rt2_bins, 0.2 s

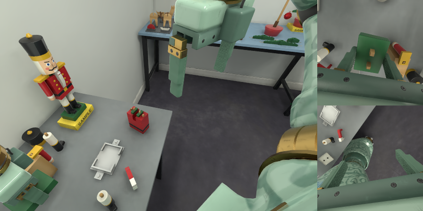R 319 -254 336, -1 0 -100, 0 -100 0, 110. L 437 114 122, -1 2 -100, 89 46 0, 57. Base. Camera 185 -50 499, 54 -43 -72, -62 -78 0

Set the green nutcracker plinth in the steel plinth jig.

0 128 128 128 128 128 128 0 133 91 115 128 128 137 148 128 128 128
